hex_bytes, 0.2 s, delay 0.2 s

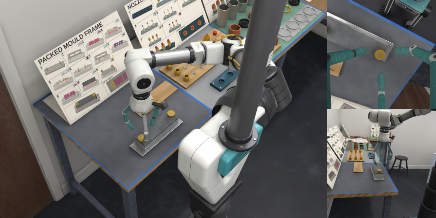R -68 1259 923, 0 100 0, -74 0 -67, 67, tips 0 -40 199, 34 20 199, -34 20 200. Base. Camera 2182, 0 78 63, 100 -1 0

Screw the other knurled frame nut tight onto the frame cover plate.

84E7F67BE8008008007C0800800800800800800800800800800800800
